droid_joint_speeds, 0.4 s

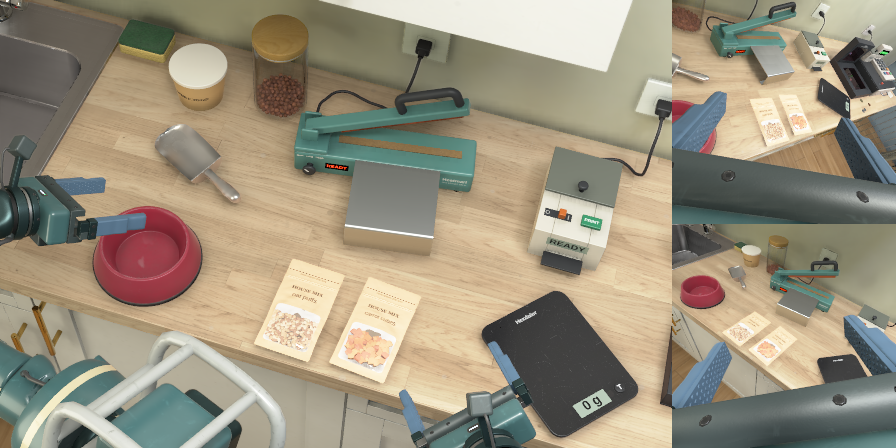R joints 96 53 -21 114 -71 89 -2, 341 -176 394, 54 75 -39, 83 -42 36, 110. L joints 83 100 -6 123 -59 87 45, 263 329 357, 84 -31 -44, -17 -93 34, 106. Torso joints 306. Camera -200 -401 1537, 45 34 -83, 65 -76 4

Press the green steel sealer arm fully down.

[0.00, 0.00, 0.00, 0.00, 0.00, 0.00, 0.00, 0.00, 0.18, 0.13, -0.62, 0.21, -0.29, -0.48, -0.10, 0.56, 0.000]
